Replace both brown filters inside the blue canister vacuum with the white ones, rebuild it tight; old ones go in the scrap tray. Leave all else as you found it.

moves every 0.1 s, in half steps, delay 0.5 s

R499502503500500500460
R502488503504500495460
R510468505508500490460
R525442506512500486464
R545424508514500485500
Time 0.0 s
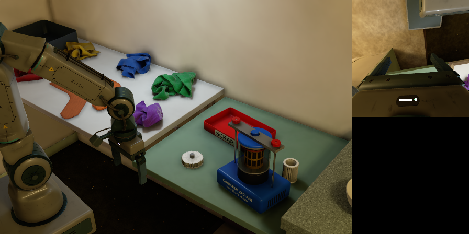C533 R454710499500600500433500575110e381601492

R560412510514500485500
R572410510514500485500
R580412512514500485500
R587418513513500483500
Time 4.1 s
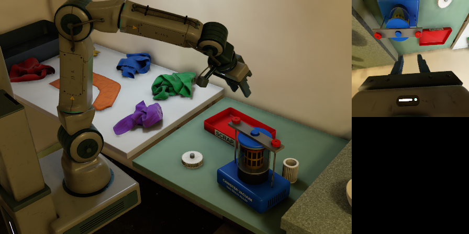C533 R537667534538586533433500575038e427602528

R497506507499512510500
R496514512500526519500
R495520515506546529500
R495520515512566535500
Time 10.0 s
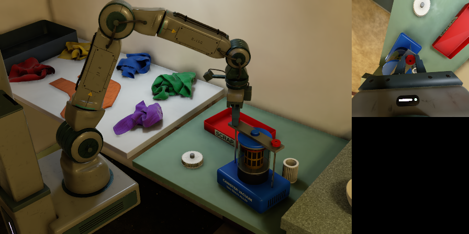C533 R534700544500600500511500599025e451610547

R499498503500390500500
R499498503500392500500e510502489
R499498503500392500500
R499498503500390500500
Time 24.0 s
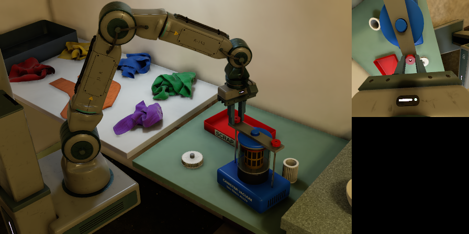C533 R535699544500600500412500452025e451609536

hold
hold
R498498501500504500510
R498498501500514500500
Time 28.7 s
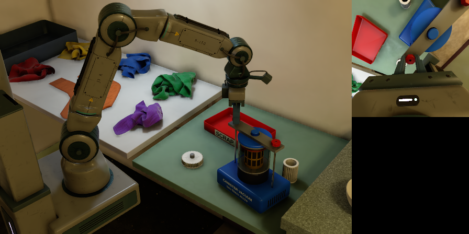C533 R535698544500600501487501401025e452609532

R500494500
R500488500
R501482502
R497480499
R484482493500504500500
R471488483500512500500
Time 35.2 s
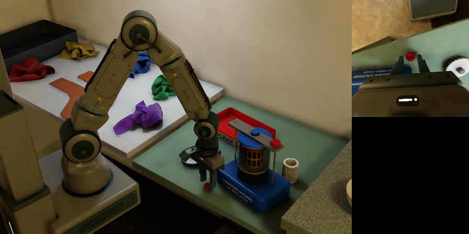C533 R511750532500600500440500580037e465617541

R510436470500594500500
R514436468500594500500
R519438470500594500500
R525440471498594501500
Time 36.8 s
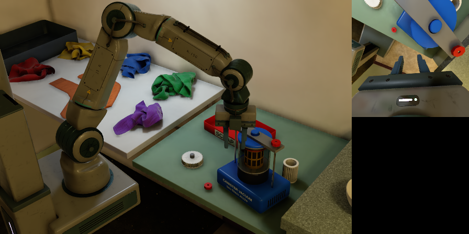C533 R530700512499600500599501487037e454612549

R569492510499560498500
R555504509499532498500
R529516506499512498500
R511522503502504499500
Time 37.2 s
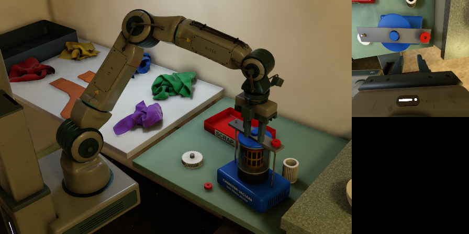C533 R546692510499600500564501423037e466622555

R499518503
hold
hold
hold
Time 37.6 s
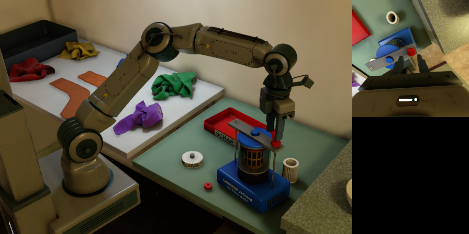C533 R559691512500600500532500405037e479632554

R498514501500504500500
R497528499498508501500
R498534501498508501500e518522503
R498526501e517520501
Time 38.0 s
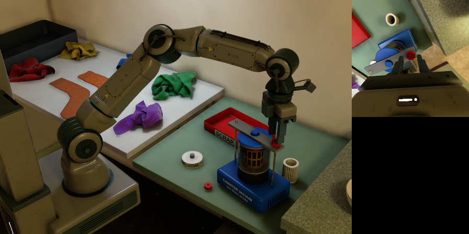C533 R560694512500600501531501405037e480634554

R498516501
hold
hold
R497500502499500498482
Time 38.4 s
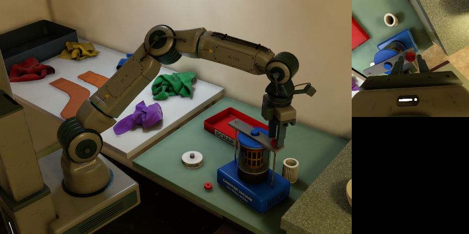C533 R560697511499600500527500404037e481634554

hold
hold
hold
hold
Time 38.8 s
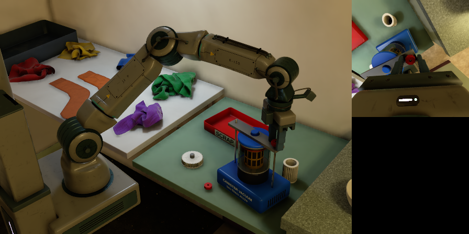C533 R560700511499600500526500404037e482636556

hold
hold
hold
R499502503500496500500
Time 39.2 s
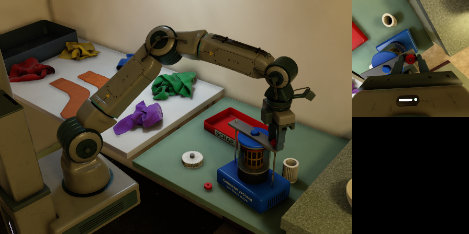C533 R560699511500600500526500404037e481636556

R499502503500486500500
R499502503500450500500
R498502501500412500500
R498500501501392502500
R498500501501388502500
R499500503501388502500e502492468
R498500504501388502500
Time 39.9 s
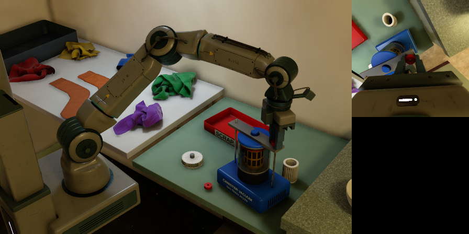C533 R560699511500600500530500405025e482636556

R498500504501388502500
R497500502501388502500
R497500502501388502500
R497500502500388500500
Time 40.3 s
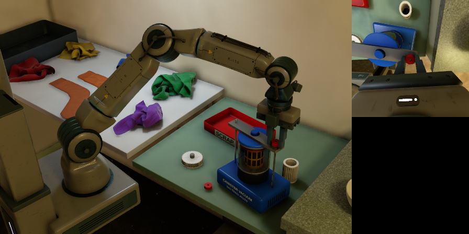C533 R560699511500600499584500446025e479631551

R497500502500388500500
R497500502498388501500e507502473
R497500502498388501500
R497500502498388501500
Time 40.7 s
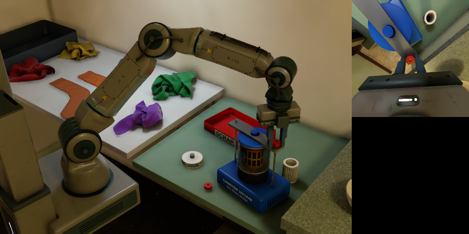C533 R560700511500600500598500522025e477628546

R497500502498388501500
R497500502498388501500
R498498501498388501500
R497498499498388501500
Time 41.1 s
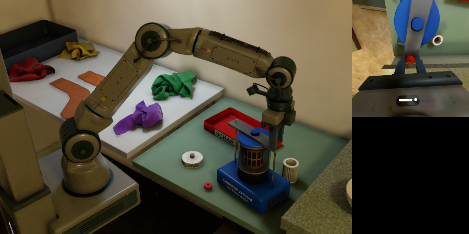C533 R560700511501600500560500580025e476625540

R497498499500388500500
R497498499500388500500
R497498499500388500500
R498498501499388498500e508504479
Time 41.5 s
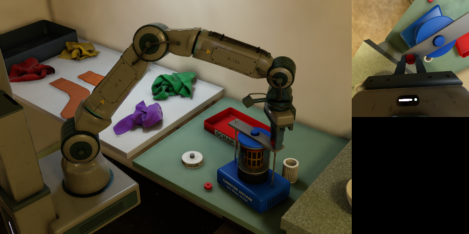C533 R560700511500600500475500597025e475623535

R498498501499388498500
R498498501499388498500
R497498499499388498500
R497498499499388498500
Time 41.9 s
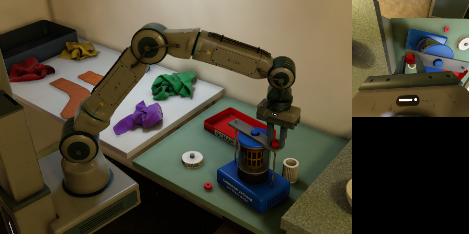C533 R560700512500600501413500549025e474622530

R499498498499388498500
R499498498499396498500
R500498500499432498500
hold
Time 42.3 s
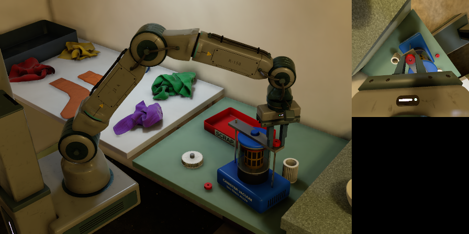C533 R560700512500600501404500472025e473622526

hold
hold
R498502501500500500500
hold
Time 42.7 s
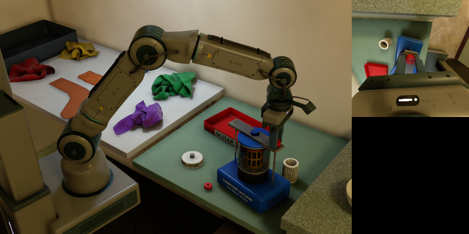C533 R560700512499600501445500417025e473621521

hold
hold
R498502501500500500500
hold
hold
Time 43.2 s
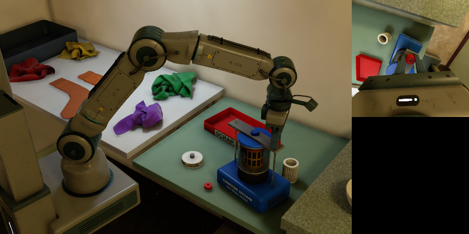C533 R560700512499600501463500407025e473621520

hold
R498500501500504500510
R498498501499516498500
R498498501499554498500
R498500501500592500500
R499502503500612500500
R499502503500616500500
R498500504500618500500
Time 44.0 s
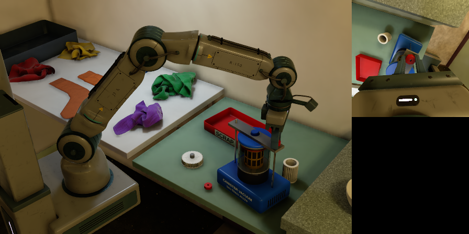C533 R560700512499600501463500407034e473621520

R497500502500618500500
R498502501500616500500
R497502502500616500500
R498502504500618500500
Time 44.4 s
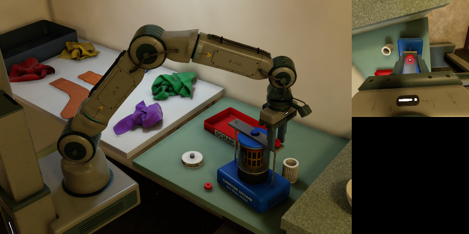C533 R560699511500600500419500441035e473621523

R498502504500618500500
R498502501500618500500
R498502501500616500500e517516525
R498500501500616500500
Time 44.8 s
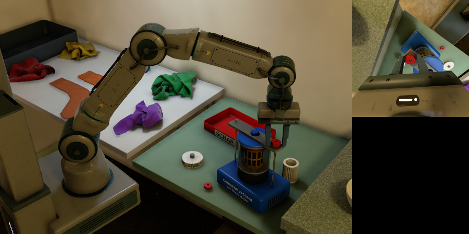C533 R560699511500600500402500520035e473622528

R498502504500618500500
R498502501500618500500
R497502502500616500500
R497500502500616500500
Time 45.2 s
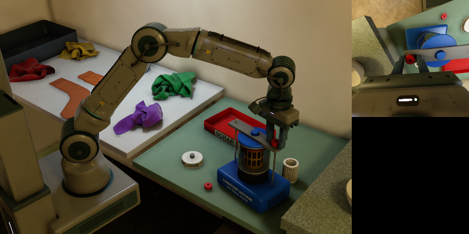C533 R560699511500600500450500586035e474623533

R498502501500618500500
R499502503500618500500e522526524
R499502503500618500500
R498502504500616500500
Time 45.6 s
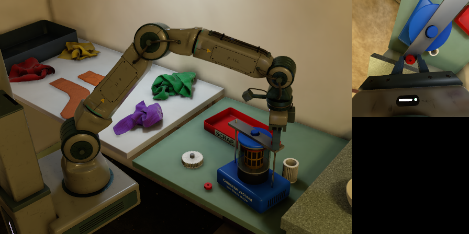C533 R560699511500600500530500595035e475624539

R497500502500616500500
R497502502500618500500
R498502501498618501500
R498502501498618501500e524534520
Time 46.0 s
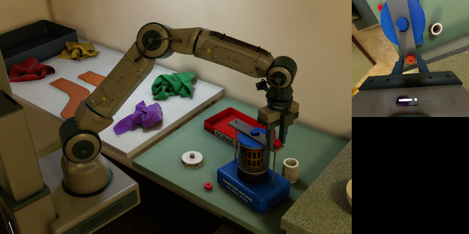C533 R560699511500600500591500541035e477627544

R498502501499610498500
R498502504499572498500
R497500502500532500486
R498500501500502500500
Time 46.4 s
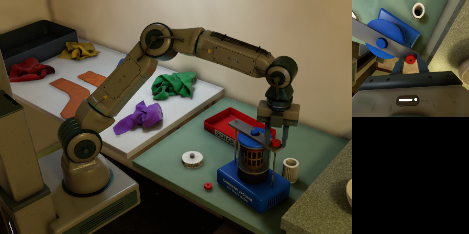C533 R560699511500600500592500460035e479630550

R498500504500484500500
R497500502500444500500
R497500502500406500500
R497500502500386500500
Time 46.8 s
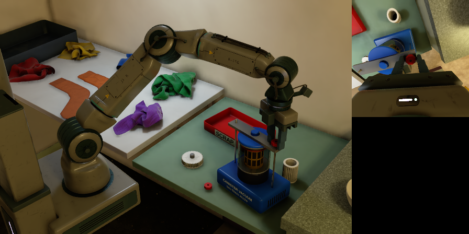C533 R560699512500600500543500409035e481634555

R497500502500382500500e502492468
R497500502500382500500
R497500502500382500500
R497500502500382500500
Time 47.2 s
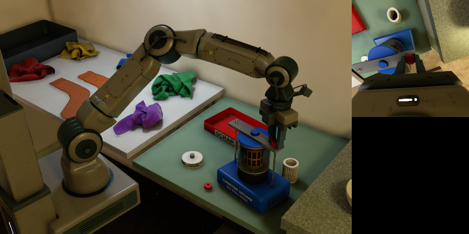C533 R560699511500600500554500416025e480633554

R497500502500384500500
R497500502500384500500
R497498502500382500500
R497498502498382501500
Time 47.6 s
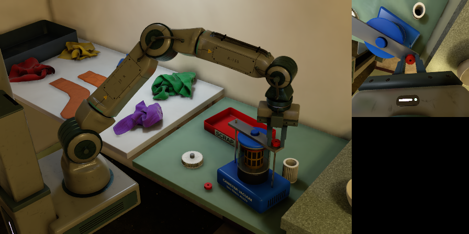C533 R560699511500600500598500482025e478630549

R497498502498382501500
R498498501498384501500e509502473
R498498501498384501500
R498498501498382501500
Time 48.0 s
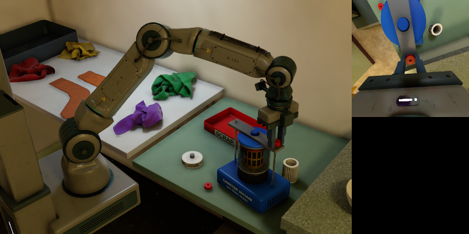C533 R560699511500600500585500553025e476626542

R498498501500382500500
R498498501500382500500
R498498501500384500500
R498498501500384500500
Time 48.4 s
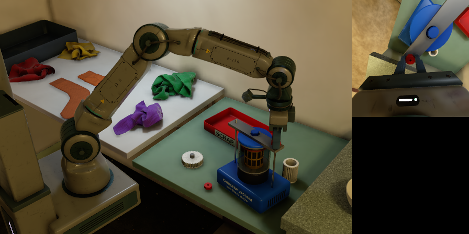C533 R560699511500600500507500600025e475624537

R498498501500382500500
R498498501500382500500
R498498501500382500500
R498498501499382498500
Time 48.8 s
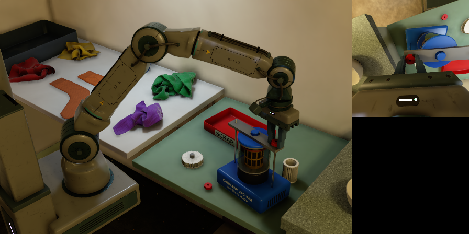C533 R560699511500600500431500572025e474622532

R498498501499384498500
R498498501499384498500e508508479
R498498501499390498500
R498498501499428498500
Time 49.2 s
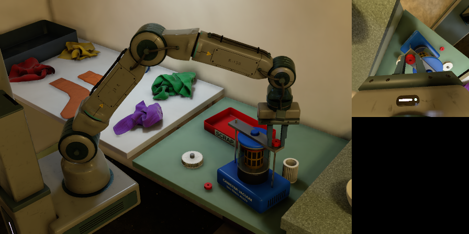C533 R560699512500600501400500507025e473622526

hold
hold
R498498501499500498500
R498498501499500498510
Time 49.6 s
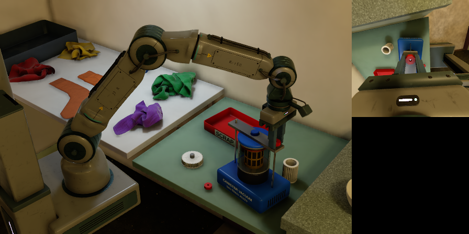C533 R560699512500600501435500424025e473621522

R498498501499504498500
R498498501500514500500
R497502502500550500500
R498502501500590500500
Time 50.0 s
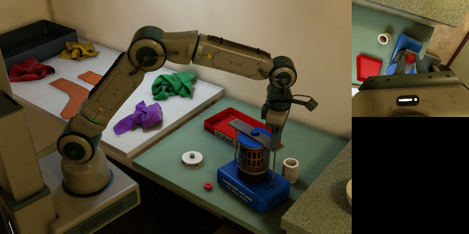C533 R560699512500600501462501407025e473621520

R498502504500612500500
R498502504500618500500
R498502504500618500500
R497500502500618500500
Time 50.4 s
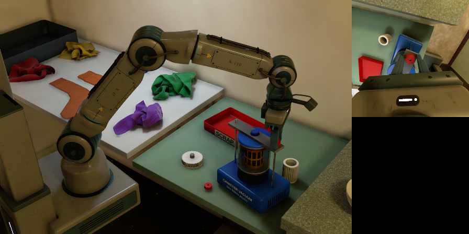C533 R560699511500600501459501409035e472621520

R498502501500618500500
R498502501500616500500
R499502503500616500500
R497502502500618500500
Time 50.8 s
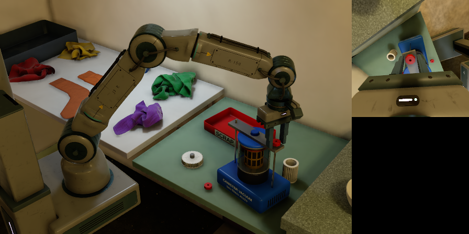C533 R560699511500600501409500459035e473621524

R498502501500618500500e518516526
R498502501500618500500
R498500504500616500500
R497502502500616500500
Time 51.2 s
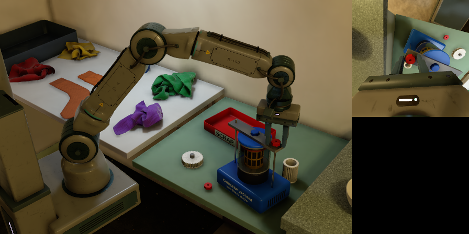C533 R560699511501600500413500549035e473622529

R498502501500618500500
R499502503500618500500
R499500503500616500500
R497502502500616500500
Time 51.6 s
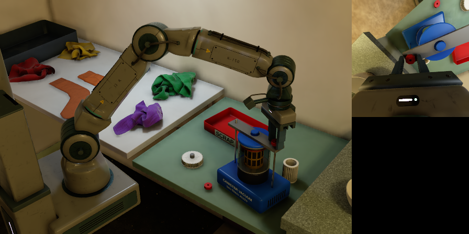C533 R560699511500600500479500598035e474623535

R497502502500618500500
R497502502500618500500e520524525
R498500501499618498500
R499502503499616498500
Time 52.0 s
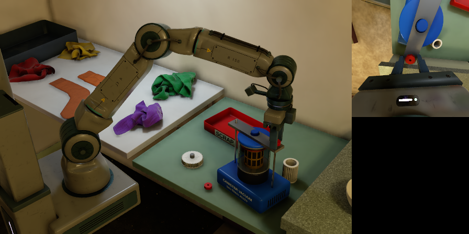C533 R560699511500600500558500581035e476625540

R497502502500616500500
R498502501500618500500
R498502501500618500500
R498502504500610500500e522532517
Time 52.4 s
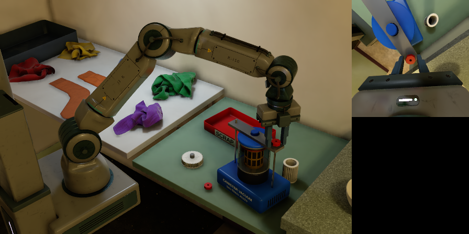C533 R560699511500600500599500511035e477628545

R497500502500574500500
R499502503499532498485
R498500501499502498500
R497502502500482500500
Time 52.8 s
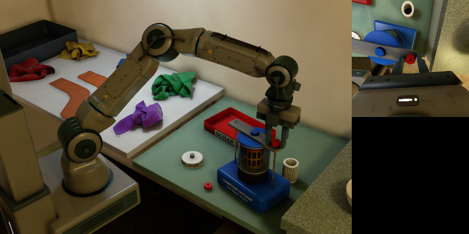C533 R560699511500600500575500434035e479631551

R497500502500444500500
R497500502500406500500
R497500502500386500500
R497500502500382500500
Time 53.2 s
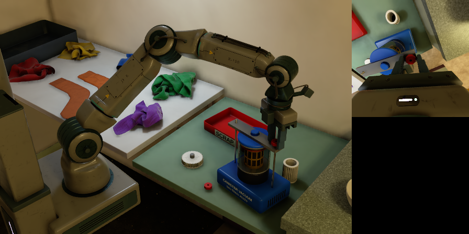C533 R560699511500600500539500408025e481634555

R497500502500382500500
R497500502500382500500e505496469
R497500502500384500500
R498500501498384501500
